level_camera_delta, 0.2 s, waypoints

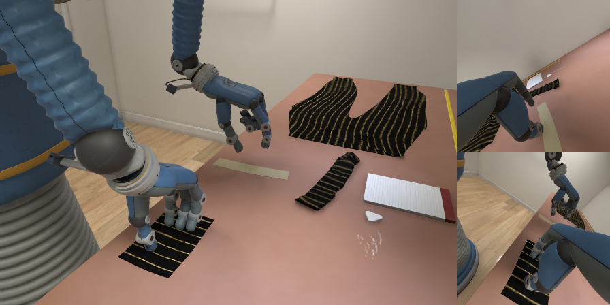R -147 495 581, -2 100 1, 43 0 90, 58, tips 27 33 198, 37 116 200, 7 117 200, -22 117 194. L 68 434 898, 29 95 -10, -90 30 32, 35, tips 27 -33 198, 27 -117 199, 11 -70 119, -18 -65 106. Camera 521, 0 46 89, 100 0 0

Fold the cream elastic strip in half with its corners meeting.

R499506499500500500499t500500501i500500500m500500501r500500500 L508536492508500525501t500500501i500500500m500500499r500500500
